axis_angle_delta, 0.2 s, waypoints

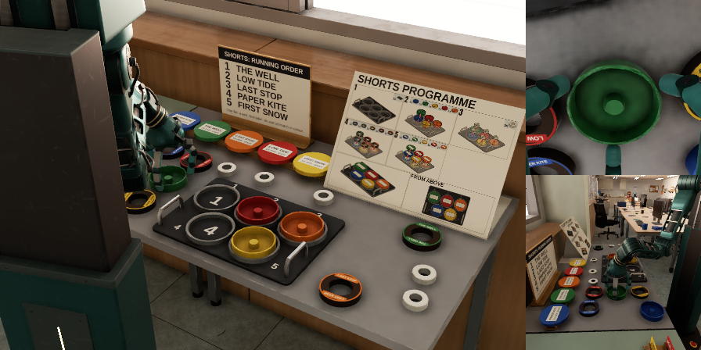R 502 92 29, 0 0 -100, -53 85 1, 101, tips 0 -57 153, 52 30 153, -52 30 153. Base. Camera -874 -559 954, 81 24 -53, 26 -96 -2

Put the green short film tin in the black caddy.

position: 0.0 0.0 -0.3; rotation: 0.27 -0.96 0.02 0.1; gripper: 9.2; thumb: 0.0 0.1 0.0; index: -0.5 -0.3 -0.1; middle: 0.6 -0.4 0.0
base: 0.0 0.0 0.0
